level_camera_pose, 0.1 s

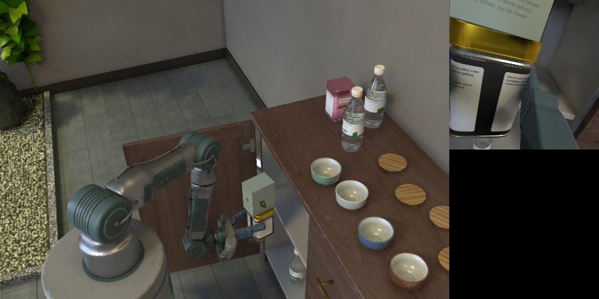R 38 1366 1232, 96 -1 29, 29 0 -96, 78. Camera 1957, -4 63 77, 100 7 0
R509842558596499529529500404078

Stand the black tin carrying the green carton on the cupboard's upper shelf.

R518842561596499529529501404062
